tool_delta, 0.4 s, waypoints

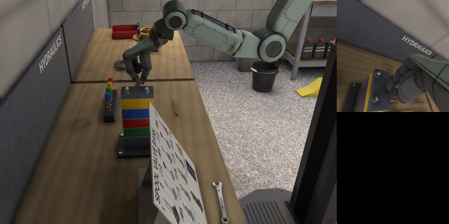R -101 471 1025, 0 100 0, -93 0 37, 0, tips 11 48 146, 25 50 142, 8 52 90, -13 48 80. Base. Camera 733, 0 50 87, 100 -1 0

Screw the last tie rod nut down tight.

R539515494500500506510t508489503i495527508m500500500r500500500 B500500500
